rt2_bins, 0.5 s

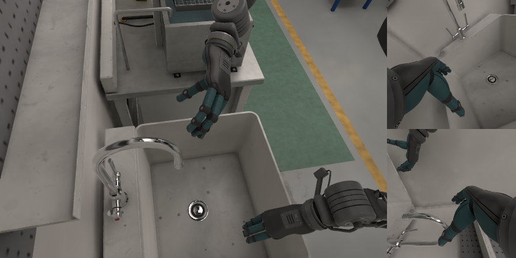R 645 67 1243, 71 29 -64, -17 96 24, 96, tips 15 -12 123, 21 105 124, 4 106 125, -13 106 122. L 463 270 984, 0 0 -100, -100 0 0, 96, tips 15 12 123, 21 -106 124, 4 -106 125, -13 -107 122. Camera 710 365 1667, -13 -52 -85, -98 17 4

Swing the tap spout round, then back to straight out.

1 128 128 128 128 128 128 0 128 128 128 128 128 128 128 128 128 128 128 128 128 128 128 128 128 128 0 128 128 128 128 128 128 128 128 128 128 128 128
